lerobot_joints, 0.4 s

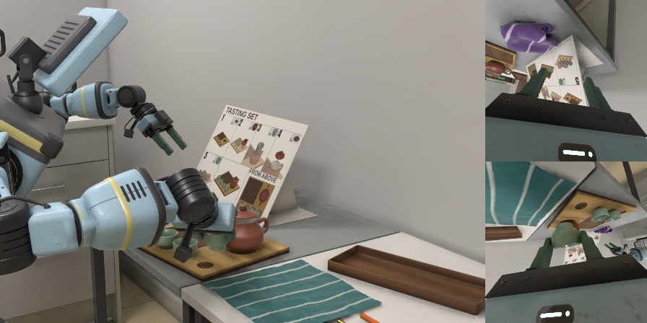R joints 128 83 -90 105 -49 57 126, 520 -343 120, 34 71 -61, -91 42 -1, 52. L joints 107 88 -62 116 102 -54 -10, 524 383 133, 58 -42 -70, 59 81 0, 72. Torso joints 289. Base. Camera 307 -1588 579, 20 95 -24, 98 -21 0
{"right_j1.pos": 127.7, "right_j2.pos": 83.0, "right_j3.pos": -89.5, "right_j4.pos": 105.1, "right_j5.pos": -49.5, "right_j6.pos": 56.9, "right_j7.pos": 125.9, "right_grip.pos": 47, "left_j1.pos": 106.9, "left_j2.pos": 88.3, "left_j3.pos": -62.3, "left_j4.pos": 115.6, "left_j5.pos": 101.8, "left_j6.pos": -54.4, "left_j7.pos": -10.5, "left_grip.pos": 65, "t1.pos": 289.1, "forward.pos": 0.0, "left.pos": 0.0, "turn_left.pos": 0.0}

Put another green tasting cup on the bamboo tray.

{"right_j1.pos": 124.1, "right_j2.pos": 78.1, "right_j3.pos": -89.9, "right_j4.pos": 107.5, "right_j5.pos": -49.2, "right_j6.pos": 54.3, "right_j7.pos": 122.8, "right_grip.pos": 35, "left_j1.pos": 106.9, "left_j2.pos": 88.4, "left_j3.pos": -62.3, "left_j4.pos": 115.6, "left_j5.pos": 101.8, "left_j6.pos": -54.4, "left_j7.pos": -10.5, "left_grip.pos": 65, "t1.pos": 289.1, "forward.pos": 0.0, "left.pos": 0.2, "turn_left.pos": 0.0}
